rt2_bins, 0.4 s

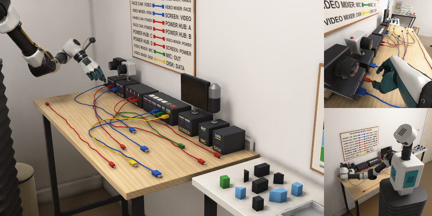R 414 -543 80, 20 -46 -86, -92 -40 0, 12, tips 15 28 124, 15 67 125, 7 43 71, -10 40 62, -21 39 56. Base. Camera -1695 -692 600, 95 -7 -31, -8 -100 -3

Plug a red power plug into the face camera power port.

0 103 153 133 128 128 208 223 128 128 128 128 128 128 127 128 130 128 128 130 128 128 129 128 128 128
